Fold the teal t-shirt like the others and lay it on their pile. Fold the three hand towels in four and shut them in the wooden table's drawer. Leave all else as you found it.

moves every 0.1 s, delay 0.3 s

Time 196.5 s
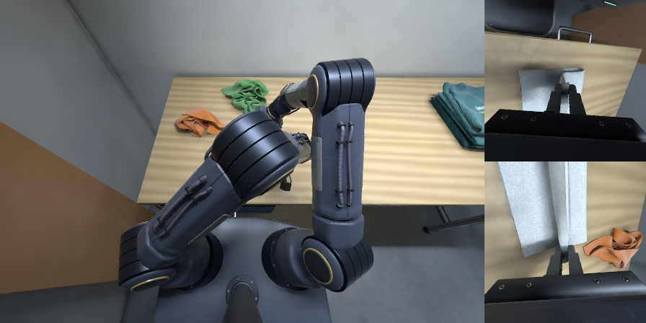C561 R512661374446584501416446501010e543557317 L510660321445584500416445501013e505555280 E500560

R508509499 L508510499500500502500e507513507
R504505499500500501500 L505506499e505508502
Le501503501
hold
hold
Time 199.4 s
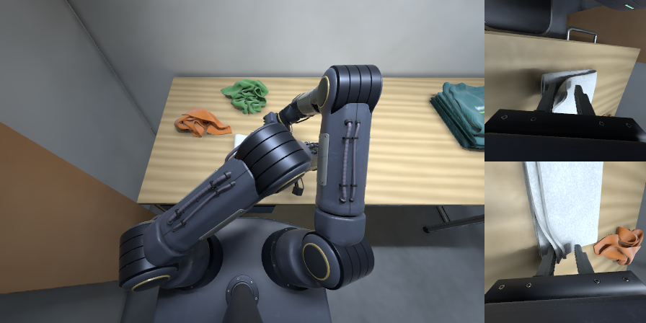C561 R519667374439579501421439501032e550562321 L518667320439579501421439501033e511565285 E500560

R513475498501498489500 L505475499500501489500
R508477497502495487500 L496478500500500487500
R505481497503492486500 L487483500500500486500
R502485498503491485500 L482486500500500486500
R502486498503491485500 L481486500500500486500
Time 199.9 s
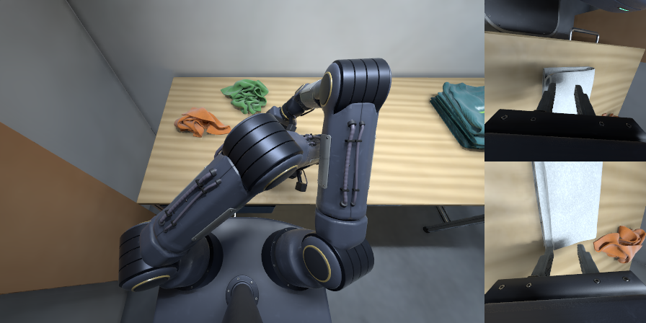C561 R524659374447585501415447499042e548556316 L521659320447585501415447502033e505557283 E500560

R501486497503491485500 L481486500500500485500
R501486497503491486500 L479486501500500486500
R500488497503493489500 L475486505500500489500
R501491497502494492500 L470487509500500492500
R502493496501495494500 L465489512500500495500
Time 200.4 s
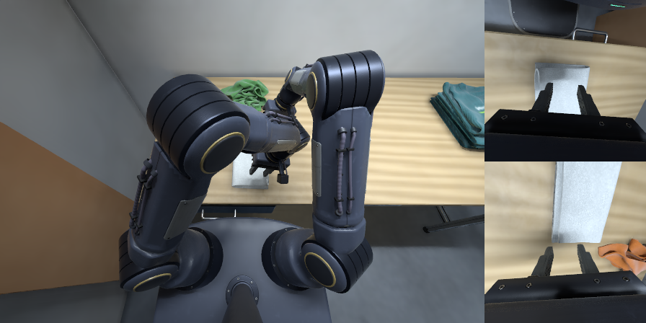C561 R527650373472596499405472483042e538550308 L513651321472596501404472502043e485542283 E500560

R501494496500496496500 L460489514500500497500
R500495496500496498500 L459489515500500498500
R501494497501496498500e495499497 L458489516500500498500
R501494497501496497500 L460489515500500498500
R501494496500496497500 L459489515500500498500
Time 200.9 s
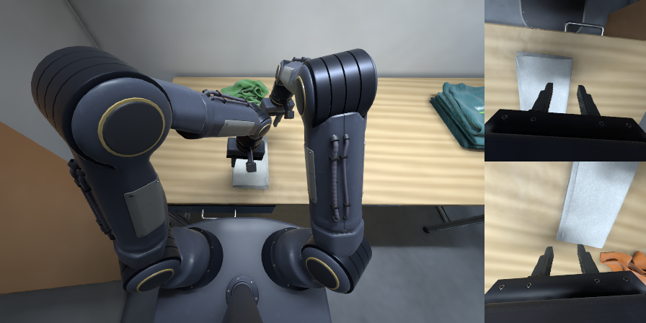C561 R528646371486599500405487472042e533547304 L496644327486599501401486502043e465534283 E500560

R501494496500496497500 L459489516500500498500
R502494497500497498500 L460490516500500498500
R502494497500497498500 L460489515500500498500
R501494497501496497500 L460489514500500498500
R501494496501496497500 L460489515500500498500
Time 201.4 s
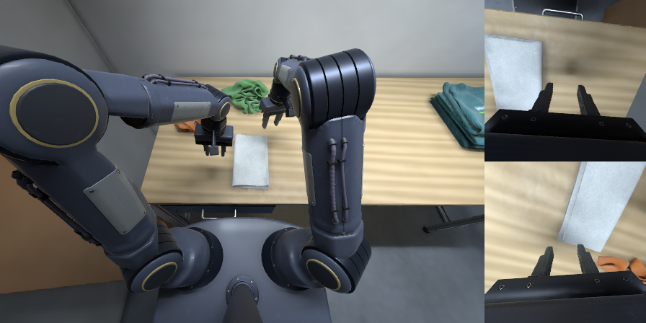C561 R528643370490600500407491465042e531546302 L477639335490600500401490502043e449533282 E500560

R501495496500496498500 L460489515500500498500
R502495497500496498500 L460489516500500498500
R501494497500496497500 L460490515500500498500
R501494496500496497500 L459490515500500498500
R501494496500496498500 L461489515501500498500
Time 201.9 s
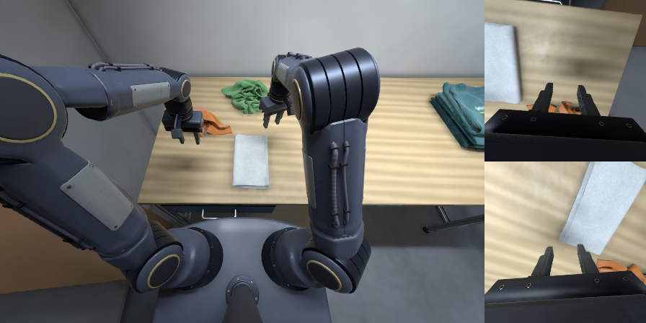C561 R529640369495600500409496458042e530545299 L453633345495600500400495502043e438533280 E500560

R502496497501497498500 L469491512501500498500
R502497498 L479494508
R501498498 L490497503
hold
L500499499500499500500
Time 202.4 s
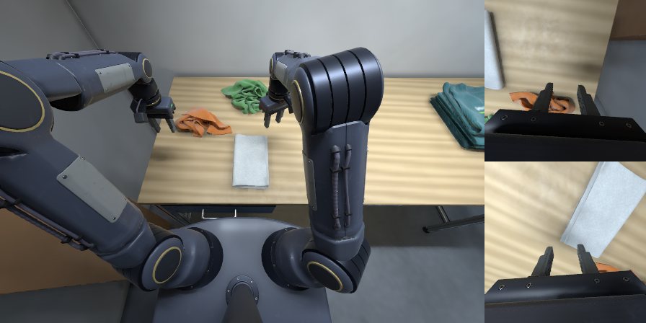C561 R530638367500600500412500452042e530543297 L433628353500600500400500502043e432535282 E500560

hold
hold
hold
hold
R501499499 L502499499
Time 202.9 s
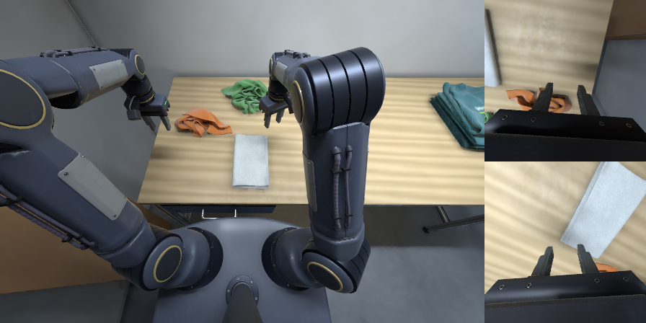C561 R530637367500600500412500452042e530543297 L430627354500600500400500502043e431535283 E500560

R502499499
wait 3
R495501502500501500500 L499501505500500498493
R487503505500502500500 L497502512500499495500
R478506510500504500500 L493505521499497491500
R471507512500506500500 L491506527499496488500
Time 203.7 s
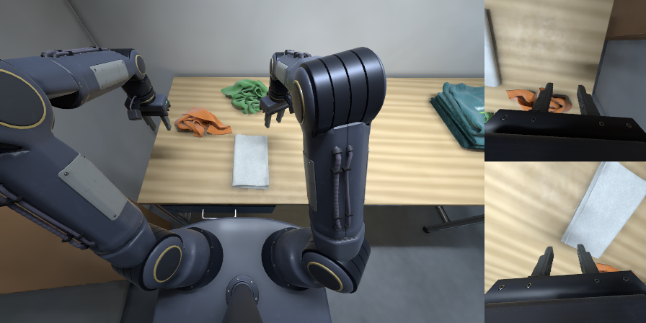C561 R530637367500600500412500452042e530543297 L430627354500600500400500502043e432535283 E500560

R468508514500506500500 L489507531499496486500
R468508514500506500500 L489506531499496486500
R469508514500506500500 L490505531500496486500
R469508513500506500500e480522512 L491506531500495487500
R471509513500506501500e481522512 L493508530499495487500
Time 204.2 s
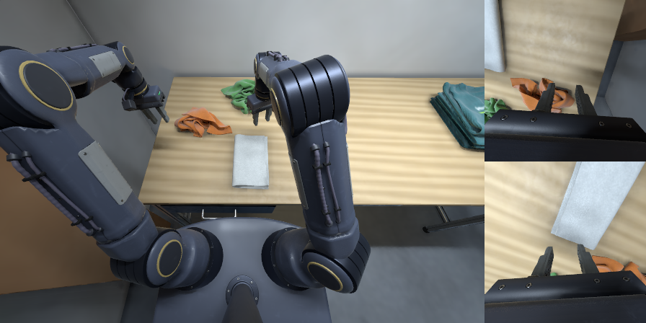C561 R518641373501600500409501459042e523549302 L426630366517598498402517496036e429542296 E500560

R472511512500506501500 L496510529499496487500
R476515510500505501500 L499514527498495487500
R478518508500504502500 L503518526498495488500
R481519508500504503500 L506521525497495489500
R481519507500504503500 L508522525497495489500
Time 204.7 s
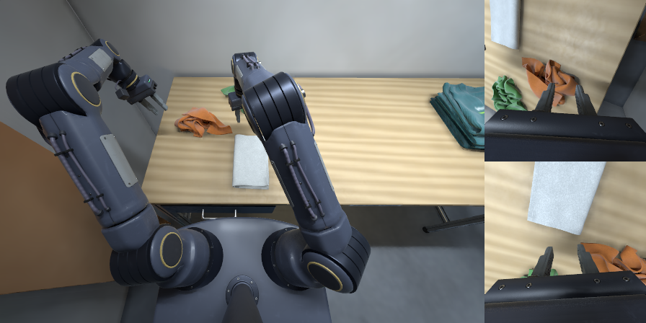C561 R502646381501600499405500470042e513560308 L422635383541591498410541488036e422558313 E500560

R482519507500504502500 L508521525497495489500
R482519506500504502500 L507521524498495489500
R486516505500503502500 L506518519498496491500
R490510503500502501500 L505511511499497494500
R496505501 L504505504500498496500e502543506
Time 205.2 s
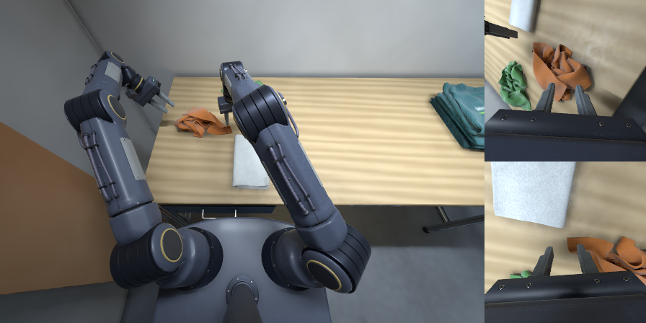C561 R490656385497600499403497477042e509571314 L424646397560580498422558477036e417584326 E500560

hold
R501499499
hold
L502500497
R501500500 L503501498
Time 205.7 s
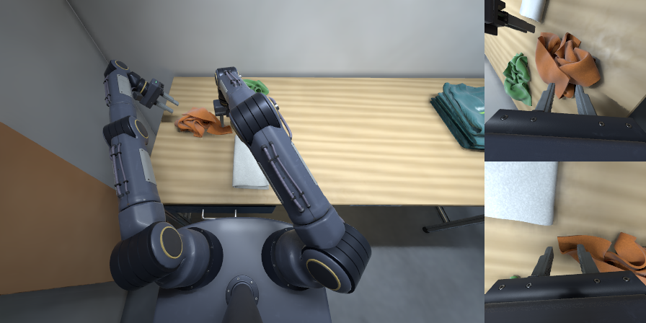C561 R485662387496600498402495481042e508577316 L426652404568573499430565472036e417609331 E500560

R501502500 L505502499
R501505499 L507506500
R501507499501500501500 L509509500
R501508499 L510509500
R501508499e500505502 L510509500500500501500e506508503
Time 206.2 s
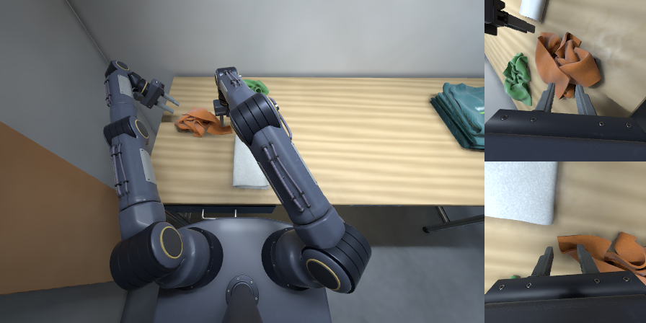C561 R485662387496600498402495480042e508577316 L427652404568573499430565472036e417609332 E500560

R501509499e498508503 L510509501e506508503
R501509499 L511510500
R501510499 L511508498500500500500
R501510499 L510508497
R501509499 L508507498
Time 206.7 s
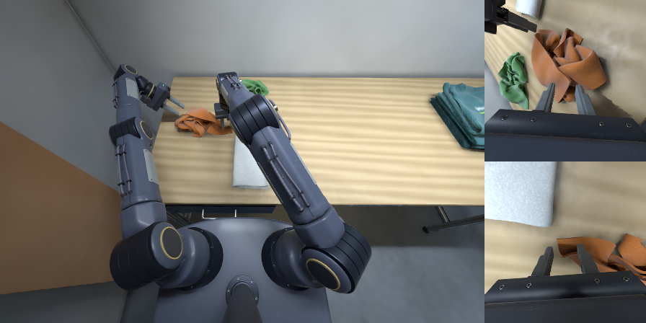C561 R485667388495600499402495481042e507579317 L431658405568573498429565472036e419611333 E500560

R501506499 L506505498
L505502498
R501500499
hold
hold
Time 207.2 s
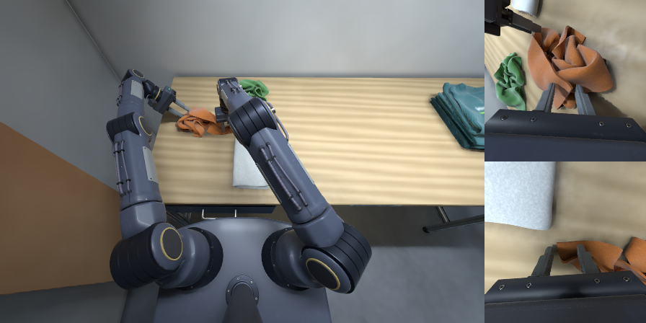C561 R485672388495600499402495480042e507582318 L435663405568573498429565472036e420606333 E500560

hold
hold
L502499497
hold
L501498497
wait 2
L502499499501500500490
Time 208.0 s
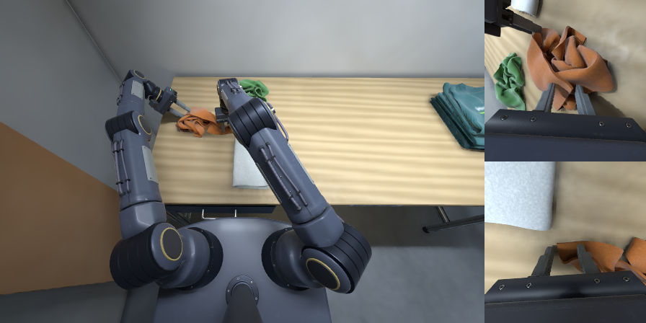C561 R485672388495600499402495480042e507582318 L436663405568573498429565472036e420604333 E500560

L502500499501500500490
L503498499500499500490
L504496499
L505495500500500500490
L505496500500500500490
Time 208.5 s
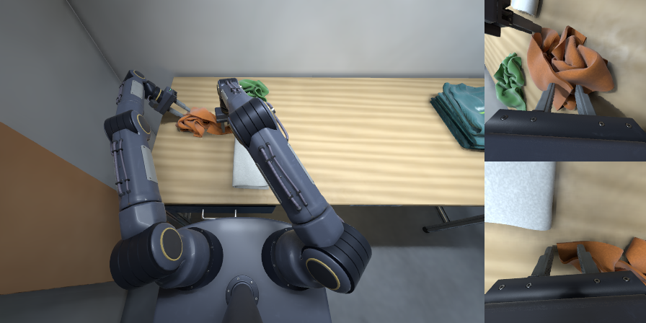C561 R485672388495600499402495480042e507582318 L436663405568573499429565472036e420604332 E500560

L505496500500500500492
L505494500501500500492
L505496499501500500495
L503497498500500500500
L502498498
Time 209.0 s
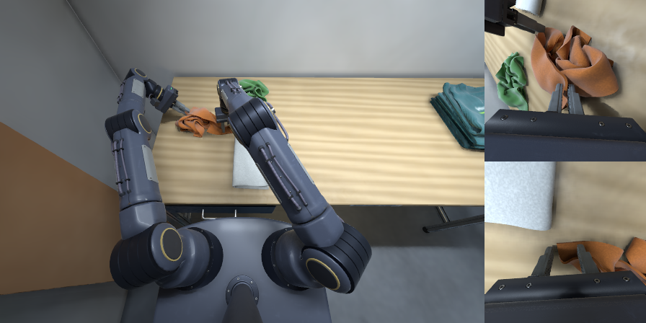C561 R485672388495600499402495480042e507582318 L438661406568573499430565471005e421603333 E500560

hold
hold
hold
hold
R501500499
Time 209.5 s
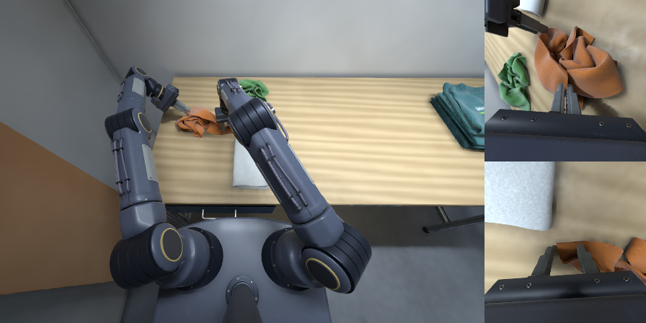C561 R485672388495600499402495480042e507582318 L439660406568573499430565472003e421602333 E500560

R501501499
R501502499
R501503499
R501503499
R501502499
R501502499
R501503499
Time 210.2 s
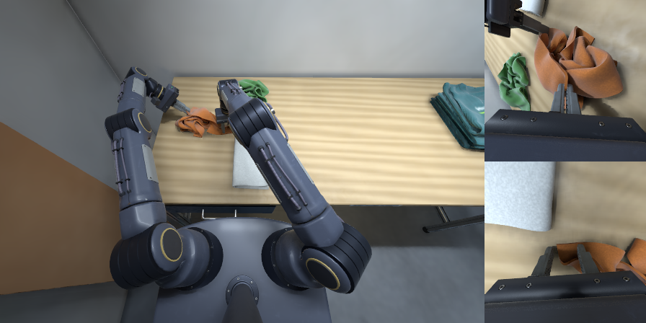C561 R485673388495600499402495480042e506582318 L439660406568573499430565472003e421602333 E500560

R501503499500500500495
R501503499
hold
hold
hold
R502502499501501499497
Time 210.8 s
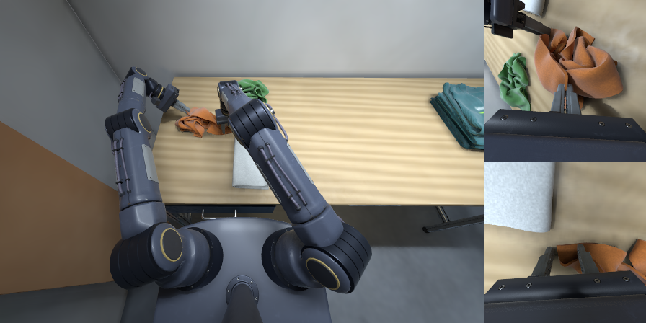C561 R485675388495600499402494480042e506583319 L439660406568573499430565472003e421602333 E500560

hold
R503502499500500499500
R502503499500500500496
R501503498
R500502498500500500494
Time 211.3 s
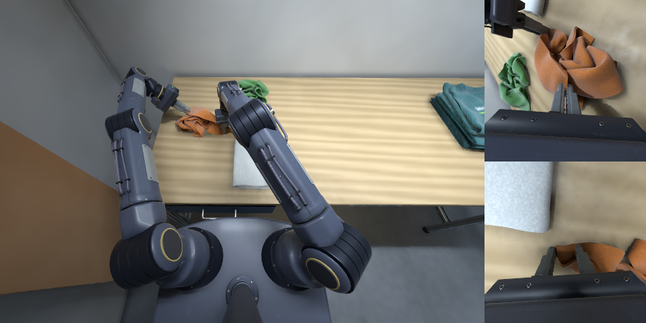C561 R485675388494600500402494481034e506583319 L439660406568573499430565472003e421602333 E500560

R498502498499500501500
R499503498499500501494
R498502497
R498502497500500500494
R497503497500500501500
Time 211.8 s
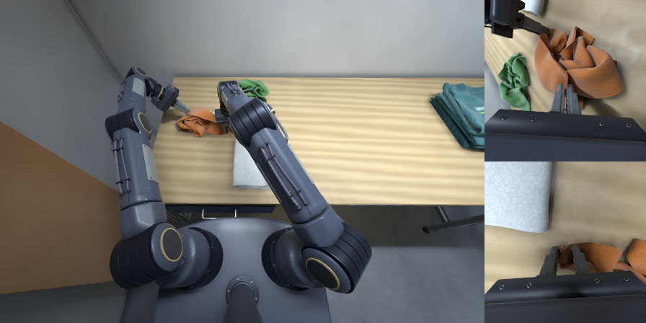C561 R484675388493600500402493481024e507583319 L439660407568573499430565472003e421602333 E500560

R498503498500500501494
R497502497499500501494
R498502497
R497502497499500501500
hold
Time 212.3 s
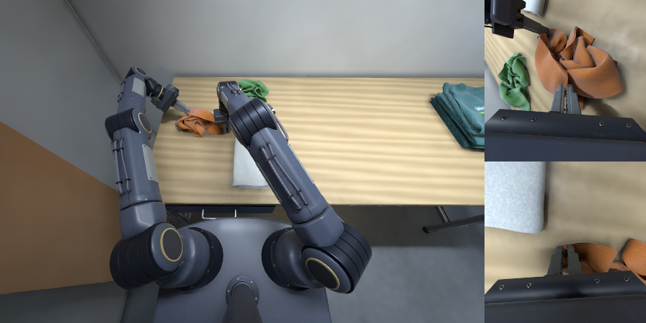C561 R482675387491600499402491480007e507583319 L439660406568573499430565472003e421602333 E500560

R499503498500500501500
hold
R500502498
hold
hold
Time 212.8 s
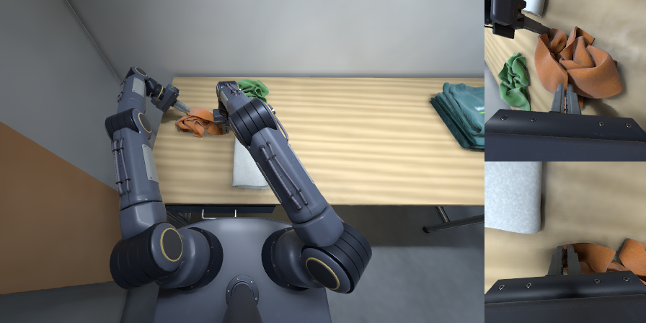C561 R481675387490599499402489481006e507583319 L439660406568573499430565472003e421602333 E500560

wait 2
R501496498500498499500 L501495497499499500500
R502489498501494498500 L500489495497497500500
R503478498503490497490 L499482493495494500500
R505469499504487496500 L498477492493492500500
R504466499504486496500 L498475491492492501500
R505468499503486496500 L498475491492492501500
